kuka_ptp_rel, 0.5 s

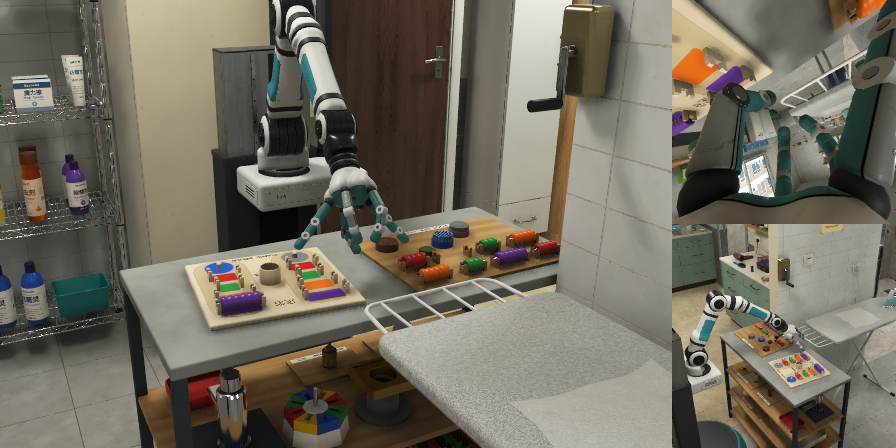R joints 9 19 106 -3 11 -4, 730 -104 111, 68 -11 -73, 73 1 68, 41, tips 0 -29 146, 113 -37 129, 17 23 146, -17 23 147, -113 -37 129. Torso joints 529. Base. Camera 1829 -682 598, -85 40 -34, 43 90 0

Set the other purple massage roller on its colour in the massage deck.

PTP_REL {A1 -9.71, A2 -0.29, A3 0.72, A4 -1.01, A5 -1.80, A6 9.75}
GRIP(41.3)
